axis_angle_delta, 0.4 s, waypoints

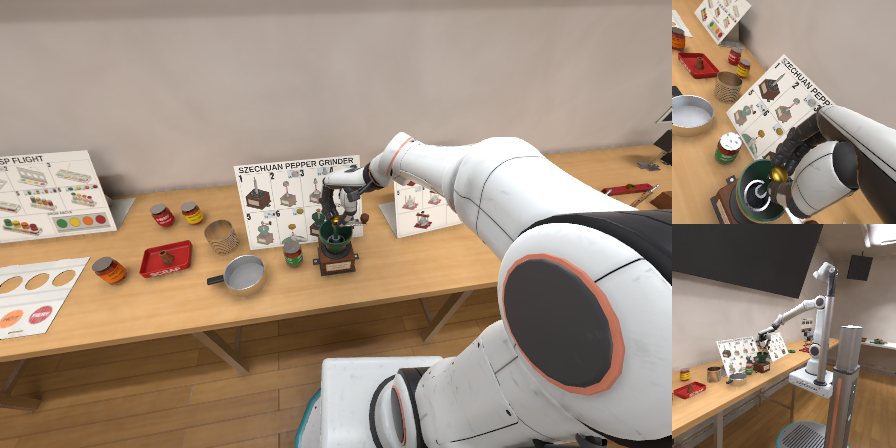R 524 145 1017, -4 12 -99, 77 64 4, 17, tips 22 45 176, 34 85 178, 9 83 177, -15 61 79, -31 60 72. Base. Head -1 48. Camera 19 155 1550, 67 -1 -74, -2 -100 0

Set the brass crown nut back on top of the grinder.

position: -0.1 -0.1 -0.2; rotation: -0.05 -0.02 -1.00 21.5; gripper: 0.3; thumb: 0.2 2.1 -0.6; index: -0.3 -1.3 -0.4; middle: -0.1 -0.8 -0.4; ring: 0.0 0.0 0.0; little: 0.1 0.0 0.0
base: 0.0 0.0 0.0
